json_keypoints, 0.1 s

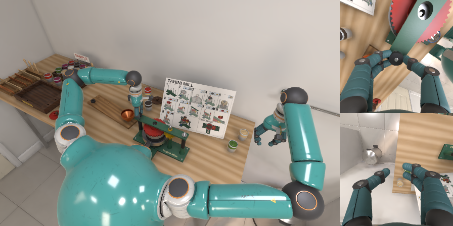R 399 -450 313, 1 0 -100, -15 99 0, 27, tips 0 -23 146, 12 21 146, -12 22 147. L 380 161 194, 1 0 -100, -89 -45 -1, 21, tips 0 21 145, 12 -18 146, -12 -17 146. Base. Camera -187 -289 926, 64 30 -71, 45 -89 3
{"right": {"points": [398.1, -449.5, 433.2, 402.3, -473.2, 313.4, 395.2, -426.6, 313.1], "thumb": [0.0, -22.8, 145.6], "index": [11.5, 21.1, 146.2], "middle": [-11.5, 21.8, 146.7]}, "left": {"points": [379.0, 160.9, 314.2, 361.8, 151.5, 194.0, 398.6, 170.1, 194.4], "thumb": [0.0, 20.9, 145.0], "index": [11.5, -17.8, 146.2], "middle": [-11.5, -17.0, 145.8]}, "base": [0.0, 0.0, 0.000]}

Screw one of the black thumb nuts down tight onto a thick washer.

{"right": {"points": [399.1, -449.5, 432.3, 403.0, -473.4, 312.4, 395.9, -426.7, 312.2], "thumb": [0.0, -23.2, 145.5], "index": [11.5, 21.3, 146.2], "middle": [-11.5, 21.7, 146.7]}, "left": {"points": [381.4, 160.6, 313.9, 369.7, 156.2, 193.9, 395.0, 164.5, 194.0], "thumb": [0.0, -4.2, 133.5], "index": [11.5, -0.1, 139.0], "middle": [-11.5, -0.5, 139.8]}, "base": [0.1, -0.2, 0.000]}
